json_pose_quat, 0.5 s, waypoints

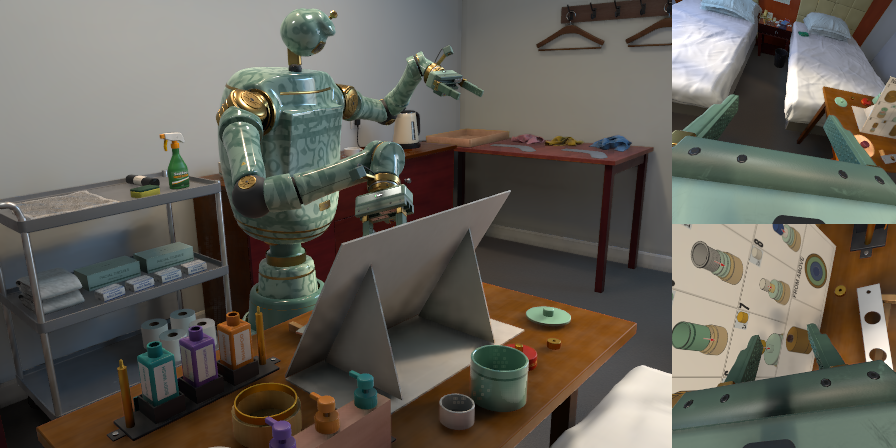R 554 -418 181, 31 -62 -72, -95 -13 -29, 58. L 458 350 430, 88 -26 -40, -28 -96 0, 110. Base. Camera 1044 -1397 534, -50 82 -27, 86 51 -4
{"right": {"position": [0.554, -0.418, 0.181], "rotation": [0.123, 0.663, -0.649, 0.352], "gripper": 0.058}, "left": {"position": [0.458, 0.350, 0.430], "rotation": [0.076, 0.829, -0.120, 0.540], "gripper": 0.110}, "base": [0.000, 0.000, 0.000]}

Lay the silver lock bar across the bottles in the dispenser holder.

{"right": {"position": [0.474, -0.387, 0.099], "rotation": [0.192, 0.672, -0.666, 0.261]}}
